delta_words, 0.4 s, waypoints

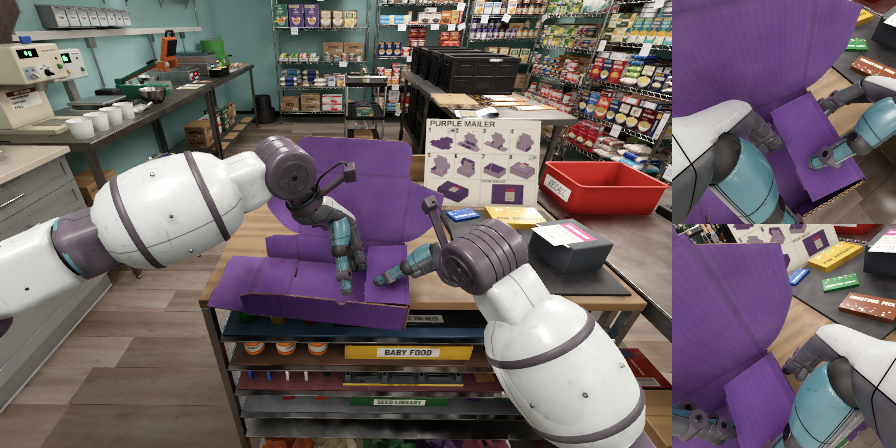R 133 443 534, -62 70 36, 68 26 68, 101, tips 22 -4 153, 29 118 157, 6 119 154. L 33 415 499, 29 87 -39, -25 -33 -91, 105, tips 21 4 154, 29 -119 157, 6 -123 155. Base. Head 0 31. Camera 514, 0 52 85, 100 0 0

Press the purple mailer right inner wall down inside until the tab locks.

R left 1 down 2 near 5 tipnear 3 cw 2 close 9t499509501i501505499m500498500 L right 19 down 14 away 1 tipaway 0 open 14t500509498i501486496m500494500 B500500500
